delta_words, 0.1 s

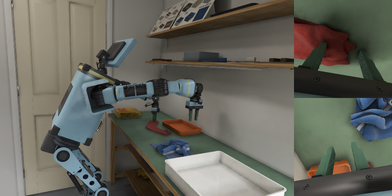R 325 358 1316, -1 100 -1, -92 -1 -39, 34. L 91 525 1840, -1 100 -8, 21 8 97, 66. Base. Camera 1341, 1 17 99, 100 -4 0

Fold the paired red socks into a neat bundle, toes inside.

R right 1 down 1 away 1 tipaway 0 L down 4 tipaway 0 open 1
